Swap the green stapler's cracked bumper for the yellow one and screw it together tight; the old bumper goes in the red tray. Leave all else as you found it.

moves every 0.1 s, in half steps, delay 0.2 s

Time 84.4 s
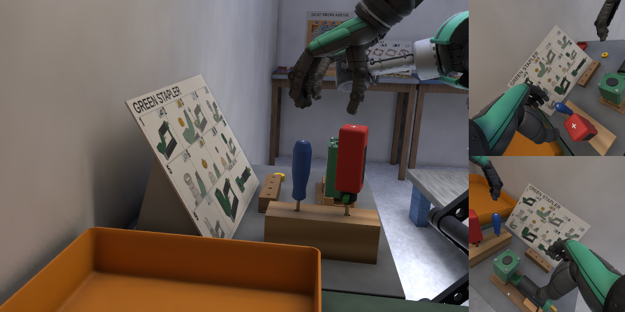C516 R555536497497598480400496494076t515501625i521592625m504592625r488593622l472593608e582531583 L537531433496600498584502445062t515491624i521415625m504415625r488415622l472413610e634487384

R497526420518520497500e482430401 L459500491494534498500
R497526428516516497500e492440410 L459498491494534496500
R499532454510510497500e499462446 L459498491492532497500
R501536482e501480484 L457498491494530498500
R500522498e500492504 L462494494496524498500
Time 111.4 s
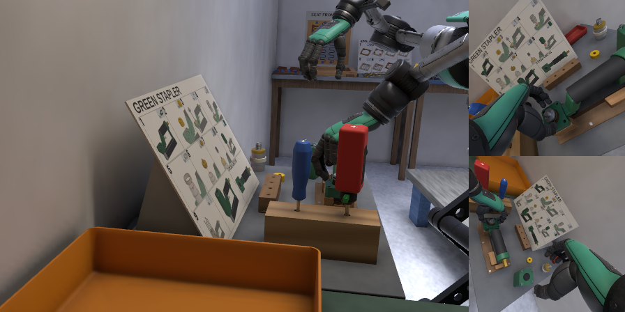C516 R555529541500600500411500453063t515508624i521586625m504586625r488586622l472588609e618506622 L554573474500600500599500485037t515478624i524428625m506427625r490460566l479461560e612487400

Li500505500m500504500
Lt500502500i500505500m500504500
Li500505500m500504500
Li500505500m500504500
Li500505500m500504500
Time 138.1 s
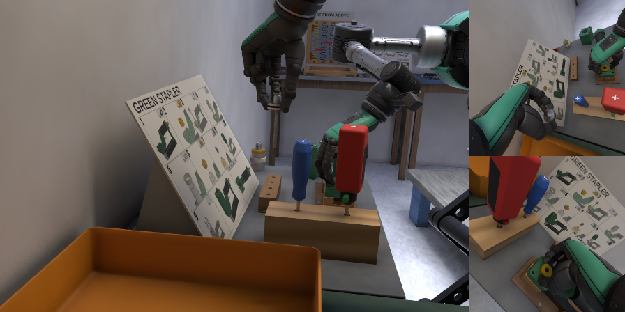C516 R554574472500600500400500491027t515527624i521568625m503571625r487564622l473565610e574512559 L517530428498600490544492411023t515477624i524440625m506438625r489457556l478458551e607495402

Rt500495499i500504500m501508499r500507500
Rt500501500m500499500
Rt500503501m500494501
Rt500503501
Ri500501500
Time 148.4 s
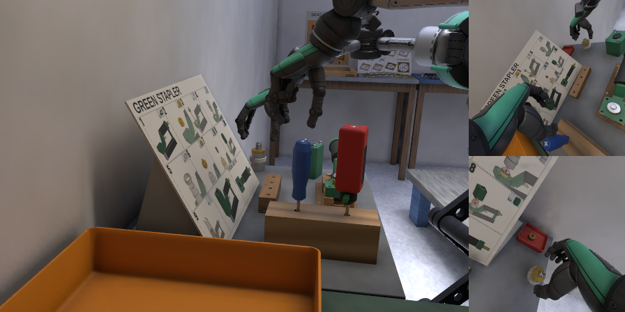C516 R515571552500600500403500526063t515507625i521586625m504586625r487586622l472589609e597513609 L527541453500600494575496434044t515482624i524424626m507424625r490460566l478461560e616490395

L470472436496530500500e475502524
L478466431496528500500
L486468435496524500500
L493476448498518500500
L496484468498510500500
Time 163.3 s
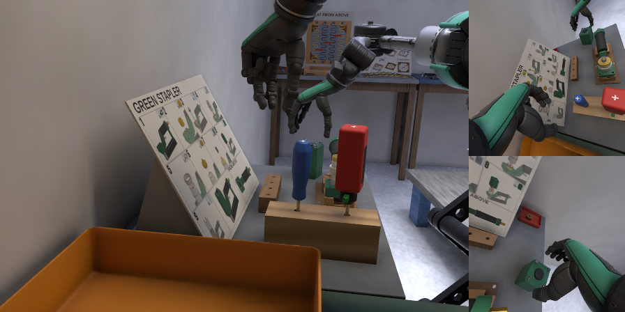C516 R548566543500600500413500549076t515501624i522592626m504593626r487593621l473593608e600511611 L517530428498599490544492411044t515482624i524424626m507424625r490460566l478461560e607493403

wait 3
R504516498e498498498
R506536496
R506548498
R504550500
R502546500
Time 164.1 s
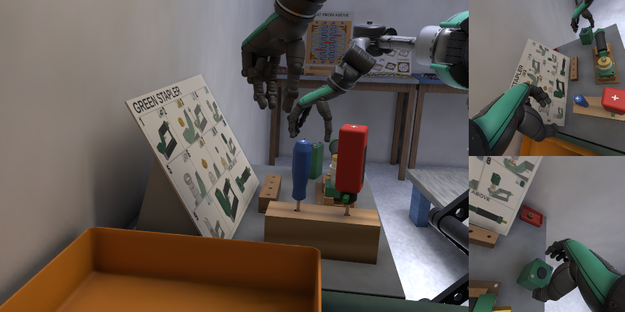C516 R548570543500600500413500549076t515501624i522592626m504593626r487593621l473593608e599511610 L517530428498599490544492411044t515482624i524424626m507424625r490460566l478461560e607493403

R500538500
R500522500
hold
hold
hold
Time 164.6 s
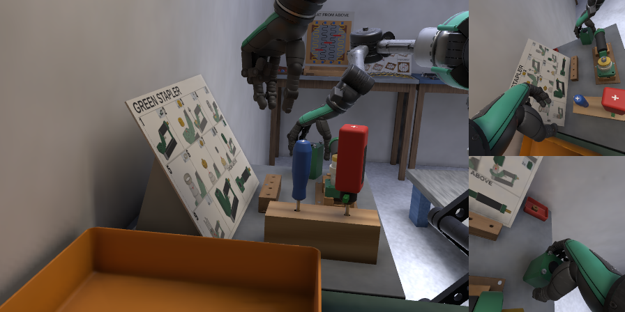C516 R548581543500600500413500549076t515501624i522592626m504593626r487593621l473593608e598515610 L517530428498599490544492411044t515482624i524424626m507424625r490460566l478461560e607493403

hold
Rt500503500i499498500m500498500r500496500l500497501
Rt500508500i499493500m500492500r500491500l500492501
Rt500512500i500489500m500488500r500487500l500488501
Rt500512500i500489500m500488500r500487500l500489500
Rt500511500i500489500m500488500r500498500l499496500
Rt500502500i500500499m500500499r500499500
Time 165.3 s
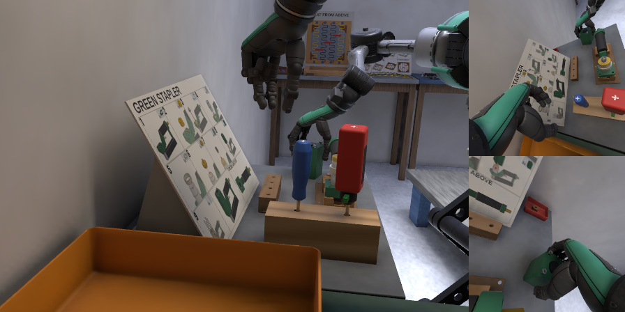C516 R548581543500600500413500549063t515508624i521586626m504586626r487585621l473584610e598515610 L517530428498599490544492411044t515482624i524424626m507424625r490460566l478461560e607493403

Rt501520497i500493499m500498498r500498500l500502500
Rt503537491i500485497m501494497r500495500
Rt504544487i499479497m501489498r501494500
Rt503541488i499478497r501493499
Rt503544485i499473495m500483497l500495500
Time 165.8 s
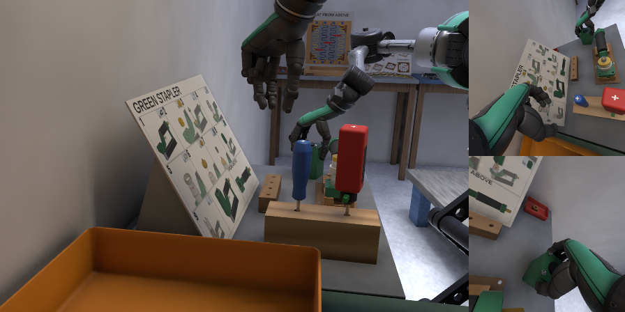C516 R548581543500600500413500549053t516514624i521582625m504582625r487581621l473581609e598515610 L517530428498599490544492411044t515482624i524424626m507424625r490460566l478461560e607493403

Rt502543485
Rm500484497
R500496500t501540487i500475495m501486497
R500478500t501537489i500477496r500494499
R500456498t500535490i500478496m501487497
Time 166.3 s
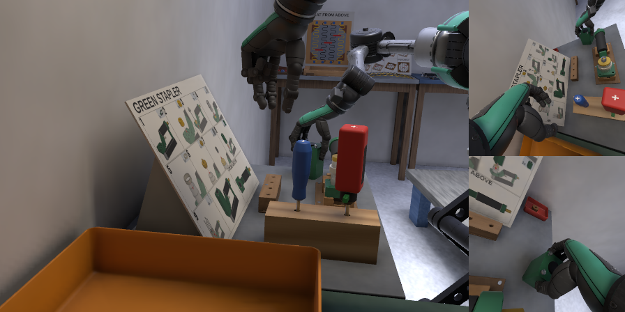C516 R548581543500600500413500549051t516515624i520582625m503581625r487580621l473577609e598515610 L517530428498599490544492411044t515482624i524424626m507424625r490460566l478461560e607493403

R497438490500498500500t500532492i500480497m500488498r500495500
R493424482500496500500t499531492i500481497m500489498
R488414471500494500500t499530493i500482497
R485410461500494500500t499529494e476458471
R483408457500494500500i500483498
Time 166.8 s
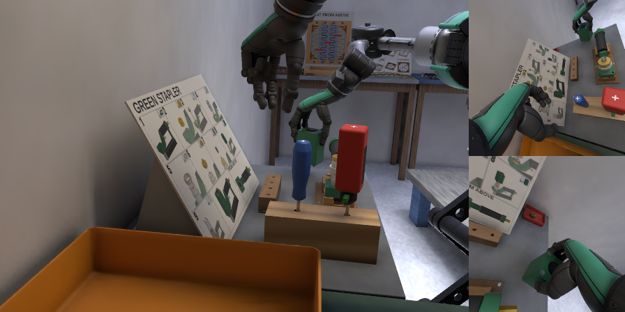C516 R548571541500600500412500548052t516514625i521581625m504581626r487580622l473576609e598512609 L517530428498599490544492411044t515482624i524424626m507424625r490460566l478461560e607493403

R483410457502494500500t500530493m501490498
R487420451502492500500
R490432443500490500500t501533492i499483497m501490498r501495499
R495452430500488500500t501537490i499480497m500488498
R501472416500488500500t502539489i499479496m500488497r501494499
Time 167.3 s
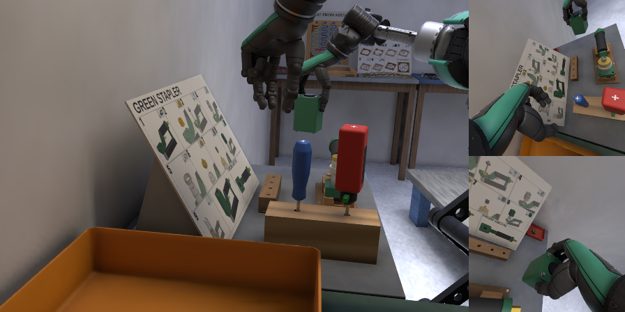C516 R543545529500600500409500542052t515513624i522580625m504580626r487580622l473576609e591501600 L517530428498599490544492411044t515482624i524424626m507424625r490460566l478461560e607493403

R506488405500486500500
R508494401498486502500t502538489
R508498401498486502500i500480496
R510498401500484500500t501536490
R520498403500486500500t501535491i500481497m500489498r500495499
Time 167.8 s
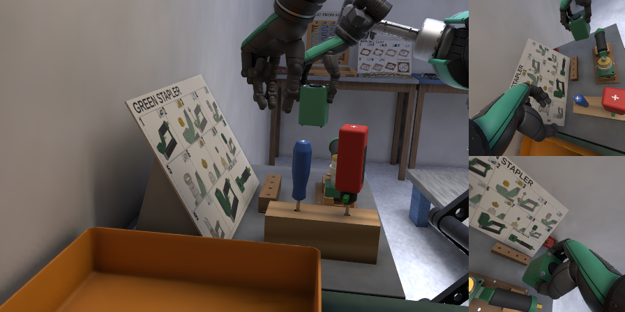C516 R544538505500600500405500531052t515514624i521580625m504580626r488580622l473576609e581497582 L517530428498599490544492411044t515482624i524424626m507424625r490460566l478461560e607493403

R528498406498488500500t501534491i499482497
R535498416498488502500
R539500427498490502500t501533492i499483497
R531506452t501532493m501490498
R516514475500498500500
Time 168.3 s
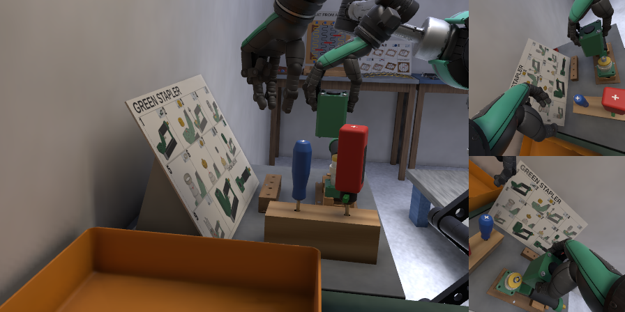C516 R549538480500600500402500518052t515513624i521580625m504580626r487580622l473576609e577495560 L517530428498599490544492411044t515482624i524424626m507424625r490460566l478461560e607493403

R505512492500498500500
Ri500484498m500490498
hold
Rt501533492i500483498
Rt501534491i500482497
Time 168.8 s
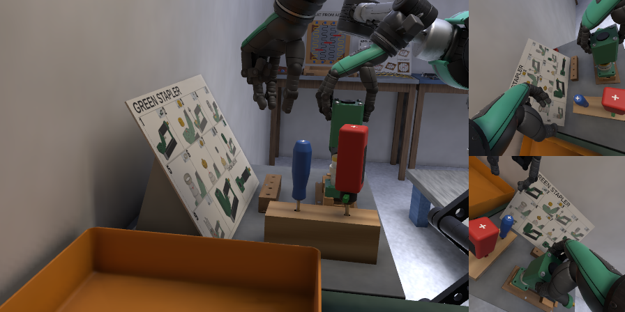C516 R554541472500600500401500516052t515513625i521580625m504580626r487580622l473576609e576496554 L517530428498599490544492411044t515482624i524424626m507424625r490460566l478461560e607493403

Rm500489498
Rt502535491 Lt500501500i500499500
Lt500507501i499492501m500495501r500501505l501500501
Lt500518501i498481501m499485502r500499525l502502514
Lt500525499i497478500m498476501r497474550l499490538
Lt500523497i498479497m498475499r497440550l494460547
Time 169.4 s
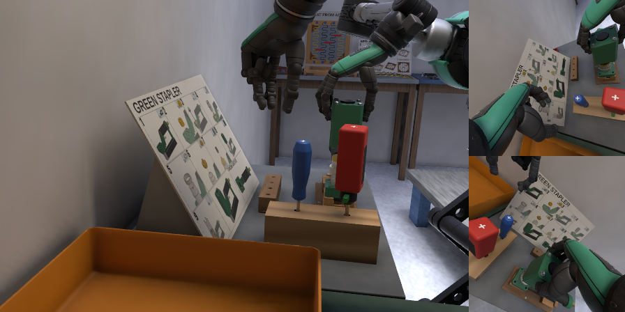C516 R554541472500600500401500516052t515514624i521581626m504580626r487580622l473576609e576496554 L517530428498599490544492411051t515486625i524419626m507422626r490461568l479461560e607493403

Lm498483498r497439531l491439531
Lr501462508l494448508
Lt500503500r501484498l499473495
Lr501491498l500487494
Lr500493499
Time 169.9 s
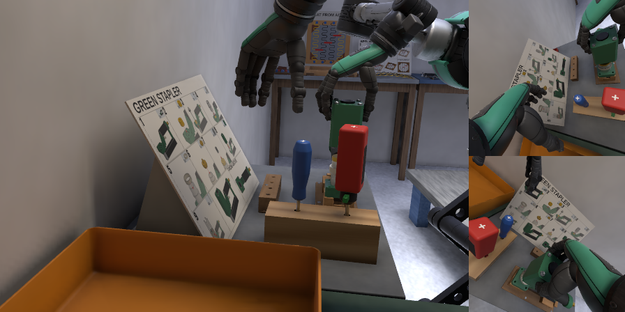C516 R554541472500600500401500516052t515514624i521581626m504580626r487580622l473576609e576496554 L517530428498599490544492411096t515512623i521395624m504394625r487401623l472405607e607493403

hold
R500500500 Lt500497501i500508501m500504500r500504500l500502501
R498510498500496498500 Lt500491501i500510501m500509500r500511500l501507504
R496522498500494498500 Lt500486501m500512500r500511500l501508504
R498528500 Lt500491500i500507500m500511500r500510500l501507503
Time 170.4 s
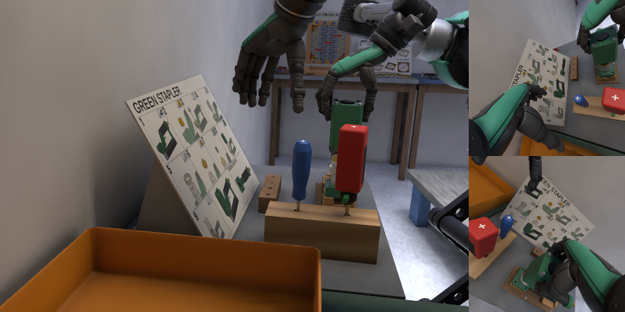C516 R553542472500600500401500515052t515514624i521581626m504580626r487580622l473576609e576496554 L517530428498599490544492411096t515511623i521399625m504396625r488396622l472397603e607493403

R500530500500498500500 Lt500495500m500505500r500505500l500502501
R502528500 Lt500497500i500504500m500501500r500503500l500503501
R502524500 Lm500501500l500502501
R502518500
R500512500
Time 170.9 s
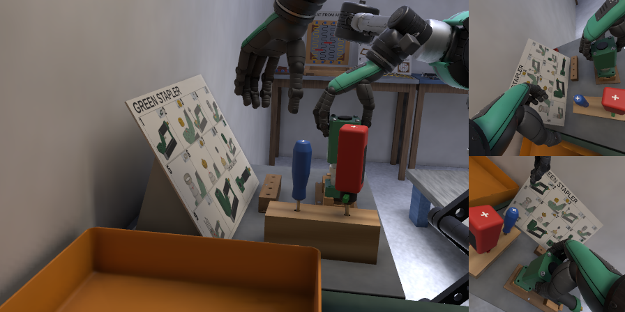C516 R553550472501600500401501512052t515514624i521581626m504580626r487580622l473576609e576499554 L517530428498599490544492411076t515499624i521408625m504407625r488407622l472406607e607493403

R500510502 Lm500501500
R502508502
R502504500
hold
hold
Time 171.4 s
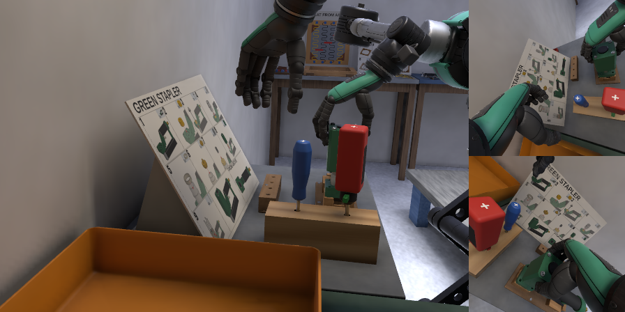C516 R553554472501600500401501512052t515514624i521581626m504580626r487580622l473576609e575501555 L517530428498599490544492411074t515498624i521409625m504408625r488408622l473407608e607493403

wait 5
R502508500
R504520500
R502526500
R500524500
R502518500
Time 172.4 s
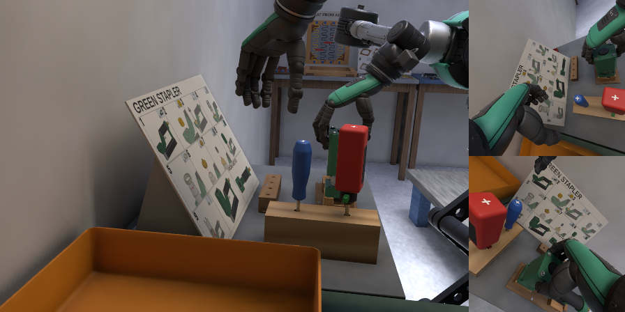C516 R553556472501600500401501512052t515514624i521581626m504580626r487580622l473576609e575502554 L517530428498599490544492411074t515497624i521409625m504408625r488408622l473407608e607493403

R502514502
R502510500
R500508500
R500504500
hold
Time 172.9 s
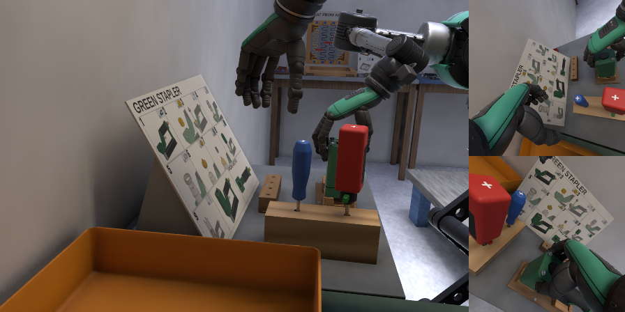C516 R553562472501600500401501512052t515514624i521581626m504580626r487580622l473576609e575505554 L517530428498599490544492411074t515497624i521409625m504408625r488408622l473407608e607493403

hold
R500504500t501527494i499486498m501492498r500496499 Lt500496500i500505500m500503500r500502500l500502501
Rt500509499i500495500m500497500r500499500 Lt500494500i500506500m500505500r500504500l500504501
Rt500499500i500501500m500501500r500501500l500501500 Lm500505500r500505500
Rt500499500i500502500m500502500r500502500l500502500 Lt500498500m500501500r500505500l500504501
R502504500t500499500i500502500m500502500r500502500l500503500 Lt500494500i500504500m500501500
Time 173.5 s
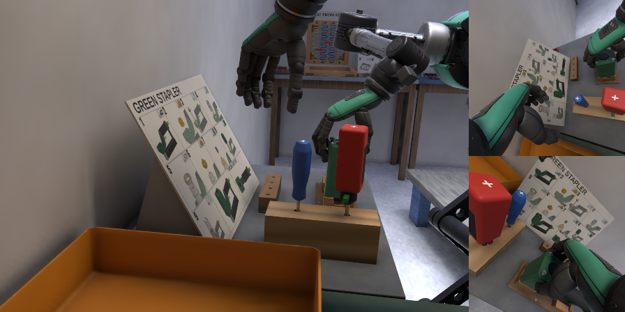C516 R553562472500600500401500513053t515512624i521581626m504581626r487580621l473576609e575505554 L517530428498599490544492411066t515494624i521414625m504412625r488410622l473410609e607493403

Rt500499500i500502500m500503500r500503500l500503500 Lt500499500i500501500m500502500
Rt500494500i500505500m500505500r500506500l500507500
Rt500490500i500510500m500510500r500511500l501510500
Rm500508500r500508500l501509499
Rt500496500i500504500m500504500
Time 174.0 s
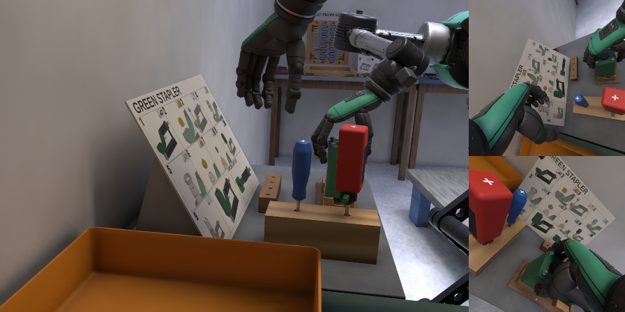C516 R553563472501600500401501512063t515508624i521586626m504586626r487586621l472583609e575505554 L517530428498599490544492411060t515490624i521416625m504415625r488414622l473413609e607493403

Rl499504499e502490498
Re506466494
R500500502e511440491
Re515434489
Rl500502499e521432485 Le500500500
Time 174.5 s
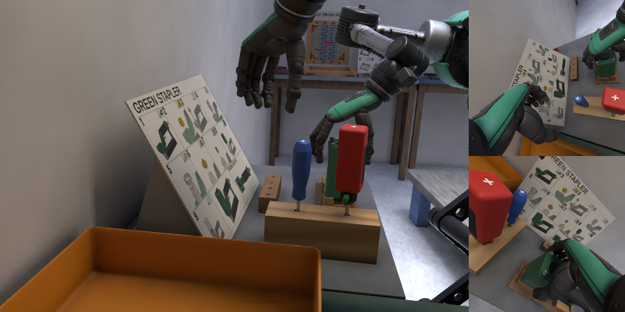C516 R553563472501600500401501512075t515502624i521592626m504592626r487592621l473591609e575502553 L517530428498599490544492411061t515491624i521416625m504415625r488414622l473413609e607493403

Re525432480
R500500502e529434478
R500492502e529442480 L502498500
R500474502e522460493 L508500501502492500500
R500454502 L516498503502484502500
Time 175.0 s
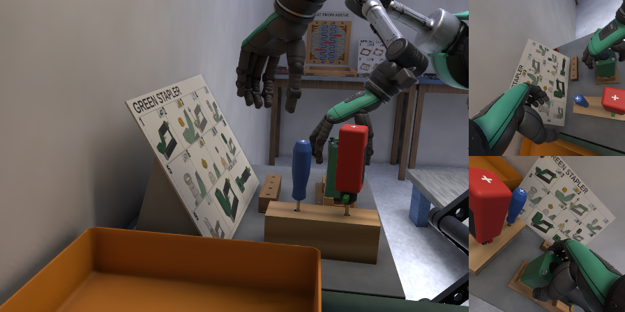C516 R553563472501600500401501512075t515502624i521592626m504591626r487592621l473590609e581484549 L517530428498599490544492411061t515491624i521416625m504415625r488414622l473413609e607493403

R500440502 L526498506504476504500
R501434508500498500500 L535496508506470506500
R503440520494494500500 L539498508506468506500
R502452536490490503500 L539498510506468504500
R502462558484482505500 L537498512506468504500
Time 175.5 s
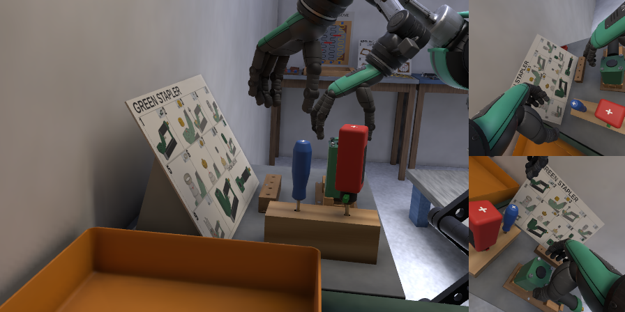C516 R553549473500600499401501511075t515502624i521592626m504591626r487592621l473590609e586475551 L523530430497600493562496421061t515491624i521416625m504415625r488414622l473413609e616491394

R503470574478478505500 L537498512506466504500
R503474580476476504500 L539498512506466506500
R505474582476476504500e545530643 L541498509508468505500
R505474582476476506500 L541498507508468503500
R505474582476474506500 L541498509506468504500
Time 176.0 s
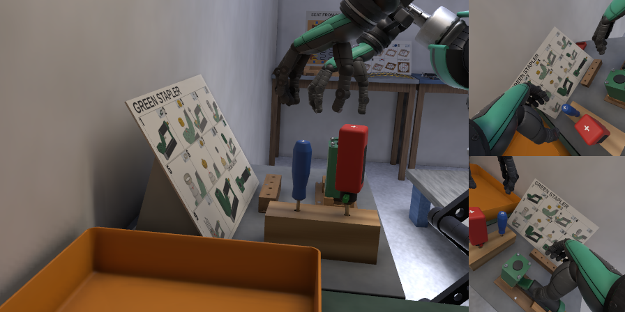C516 R554539490498598481400496493075t515502624i521592626m504591626r487592621l473590609e591475581 L533530433494600497583504445061t515491624i521416625m504415625r488414622l473413609e630489385

R504474586476474506500 L543500511506466504500
R504474586476476506500 L543500511506468504500
R503474584476476506500 L543500511506470504500
R503474584476476504500 L537508508506476504500
R502472586478476503500 L522524505502486500500
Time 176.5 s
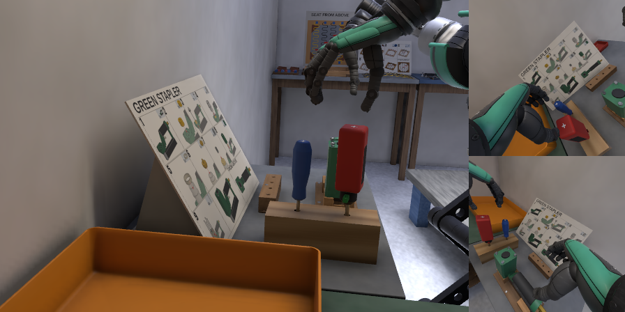C516 R555532513498591459405485471075t515502624i521592626m504591626r487592621l473590609e611494616 L545530435489599501596511473061t515491624i521416625m504415625r488414622l473413609e642489380

R500472586478476505500 L508530501
R500474586478476505500 L500520500
R501476580482480503500e553552507 L500506500500500500500
R502480562488484503500e528542502
R501484544492488501500e512540499
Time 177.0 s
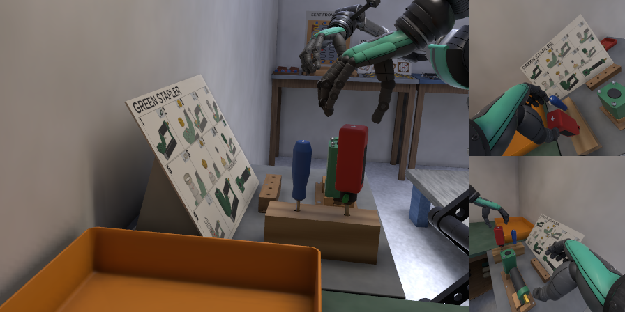C516 R556525536504581441414472457075t515502624i521592626m504591626r487592621l473590609e634515628 L549534436489599502598512482061t515491624i521416625m504415625r488414622l473413609e646491378

R500492524496494500500e502526498
Re498510498
hold
hold
hold
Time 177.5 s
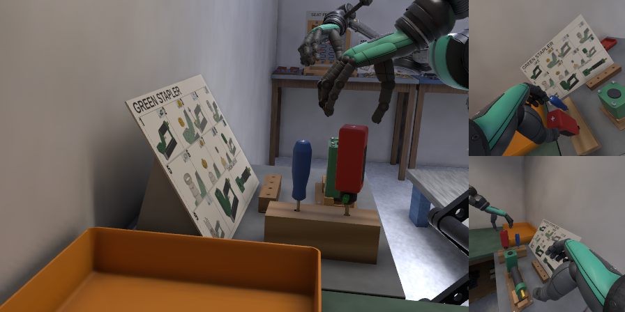C516 R556522544507577437418469452075t515502624i521592626m504591626r487592621l473590609e638524628 L549535436488599502598512482061t515491624i521416625m504415625r488414622l473413609e646492378

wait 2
L500498500502506502500
L500496498502514506500
L500496496503520508500
L500496496503524508500
L500496498503522508500
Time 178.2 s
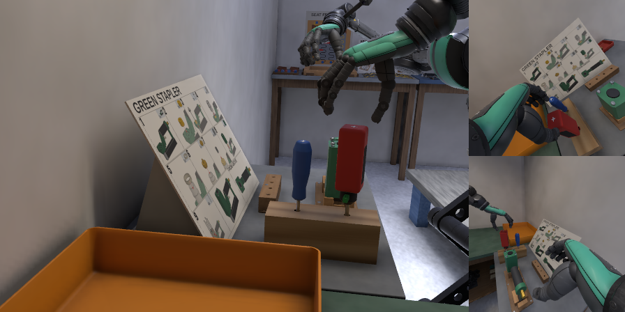C516 R556522544507577437418469452075t515502624i521592626m504591626r487592621l473590609e638524628 L549534436486599503596514477061t515491624i521416625m504415625r488414622l473413609e647493378

L500496498502516506500
hold
L500498500500502500500
hold
hold
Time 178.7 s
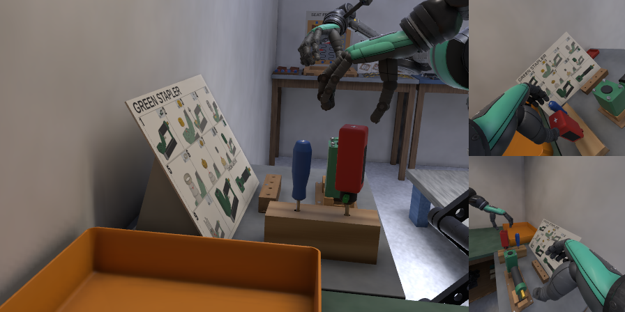C516 R556522544507577437418469452075t515502624i521592626m504591626r487592621l473590609e638524628 L548533436482598508590520462061t515491624i521416625m504415625r488414622l473413609e649496376

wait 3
L502520502500502500500
L502538502500504500500
L502550500
L502556500
L500560502
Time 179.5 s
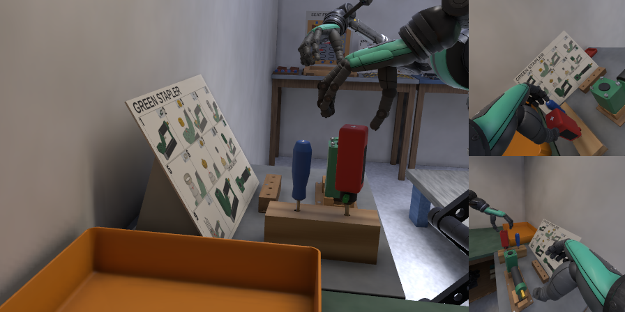C516 R556522544507577437418469452075t515502624i521592626m504591626r487592621l473590609e638524628 L549537436482598508590519460061t515491624i521416625m504415625r488414622l473413609e649497376

L500556500e496520496
L500550500
L500540500
L502522500
hold
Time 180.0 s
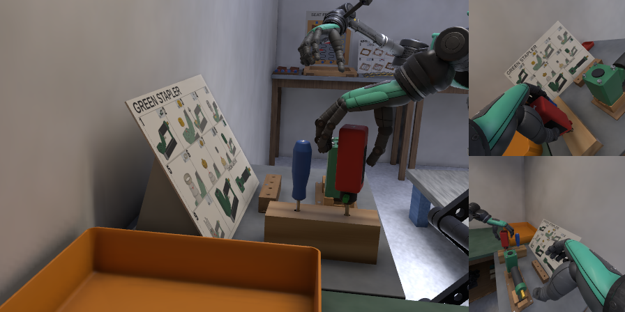C516 R556522544507577437418469452075t515502624i521592626m504591626r487592621l473590609e638524628 L549552436482598508590519460061t515491624i521416625m504415625r488414622l473413609e649502375

hold
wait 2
Lt500497500i500504500m500503500r500503500l500502500
Lt500495500i500506500m500505500r500505500l500504500
Lm500505500
Lt500495500i500505500m500505500r500505500l500503500
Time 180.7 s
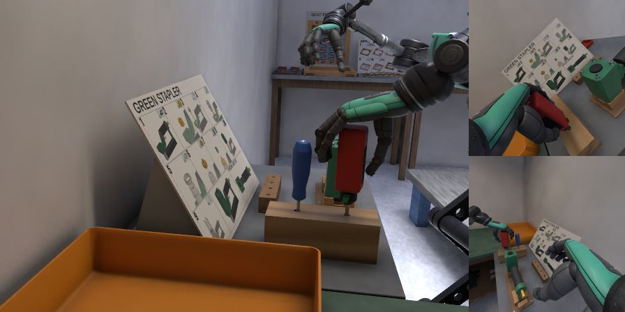C516 R556522544507577437418469452075t515502624i521592626m504591626r487592621l473590609e638524628 L549555436482598508590520460058t515490624i521417625m504416625r488416622l473414610e648502375

Lt500496500i500504500m500505500r500505500l500503500
Lt500501500i500505500m500505500r500505500l500504500
Li500499500m500505500r500505500
Lm500505500r500505500l500503500
Lm500505500r500505500l500503500
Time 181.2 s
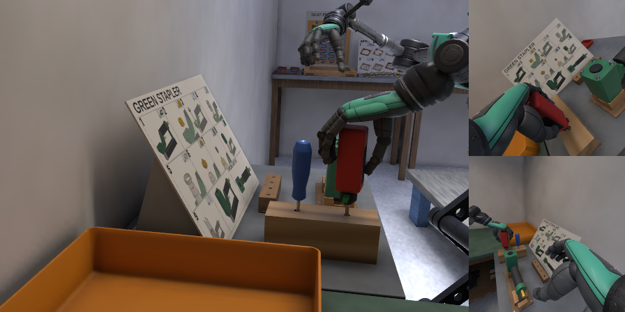C516 R556522544507577437418469452075t515502624i521592626m504591626r487592621l473590609e638524628 L549555436482598508590520460048t515486624i521424625m504424625r488423622l473419610e648502375

Lm500505500r500505500l500504500
L500500500m500505500r500505500
Lm500505500r500505500l500504500
Lm500505500r500505500l500504500
Lt500490499i500504500m500501499r499500500l500505500
